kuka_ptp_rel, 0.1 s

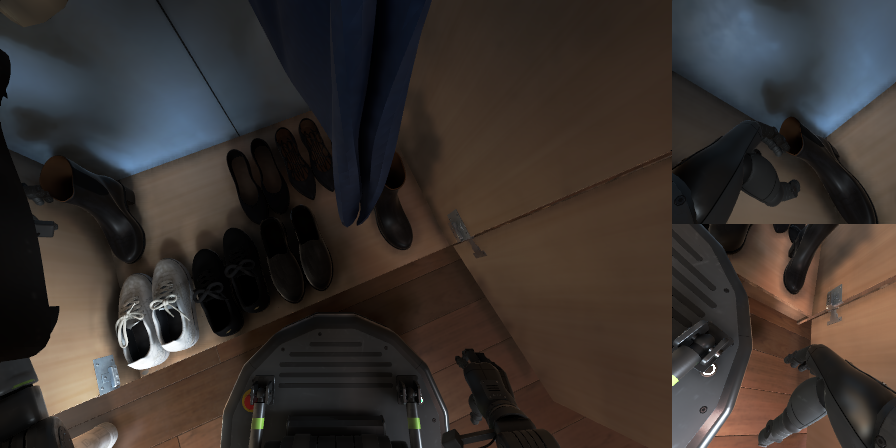R joints -40 10 5 122 0 -35 5, 113 -288 171, -34 -13 -93, 94 1 -34, 96, tips 15 -12 123, 21 104 125, 4 106 125, -13 106 122, -28 102 104. L joints 15 29 35 93 31 -47 -8, 477 607 282, 11 20 -97, -92 -36 -18, 43, tips 15 -18 125, 23 -76 125, 6 -76 125, -10 -40 66, -21 -39 60. Torso joints 8. Base. Head 0 46. Camera 311 1 872, 24 0 -97, 0 -100 0

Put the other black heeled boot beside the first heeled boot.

L: PTP_REL {A1 -1.20, A2 -0.64, A3 0.52, A4 1.40, A5 -0.24, A6 0.04, A7 0.16}
L: GRIP(43.5)
